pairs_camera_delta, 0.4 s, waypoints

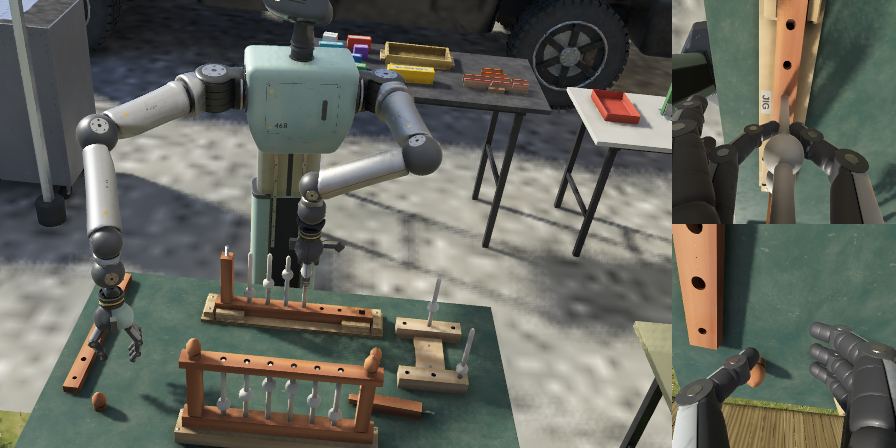R -547 324 1782, -3 90 43, 95 -11 29, 49, tips 0 -34 145, 23 33 147, 0 33 147, -23 33 147. L -82 151 1976, -9 81 58, -4 58 -81, 6, tips 0 13 144, 23 -80 145, 0 -11 147, -23 -78 145. Base. Camera 2199, 9 -81 -57

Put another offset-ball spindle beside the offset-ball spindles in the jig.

R: position x=+0 y=+1 z=+0 grip=+1 thumb thumb_x=+0 thumb_y=+0 thumb_z=+0 index index_x=+0 index_y=+0 index_z=+0 middle middle_x=+0 middle_y=+0 middle_z=+0 ring ring_x=+0 ring_y=+0 ring_z=+0 | L: position x=-3 y=+24 z=+18 rotation rx=+0.1 ry=+0.0 rz=+0.0 grip=-6 thumb thumb_x=+0 thumb_y=-13 thumb_z=-6 index index_x=+0 index_y=+0 index_z=+0 middle middle_x=+0 middle_y=+23 middle_z=-11 ring ring_x=+0 ring_y=+0 ring_z=+0 | base forward=+0 left=+0 turn_left=+0.0
